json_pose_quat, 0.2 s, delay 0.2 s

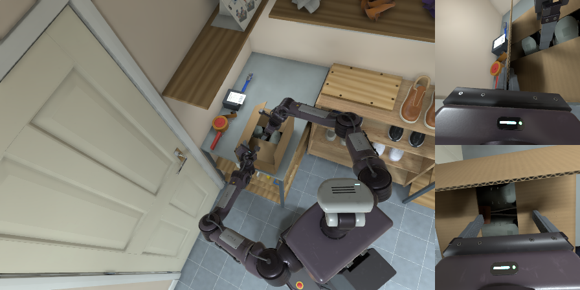R 666 -206 1003, 31 22 -93, 48 -88 -5, 109. L 657 -50 1059, 76 -45 -47, -63 -35 -69, 3. Base. Camera 46 197 2394, 47 -8 -88, -56 -79 -23
{"right": {"position": [0.666, -0.206, 1.003], "rotation": [0.070, -0.952, -0.238, -0.179], "gripper": 0.109}, "left": {"position": [0.657, -0.050, 1.059], "rotation": [0.093, -0.646, 0.563, -0.507], "gripper": 0.003}, "base": [0.000, 0.000, 0.000]}

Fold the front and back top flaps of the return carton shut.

{"right": {"position": [0.659, -0.209, 1.024], "rotation": [0.072, -0.952, -0.236, -0.179], "gripper": 0.110}, "left": {"position": [0.650, -0.055, 1.052], "rotation": [0.134, -0.616, 0.574, -0.523], "gripper": 0.000}}
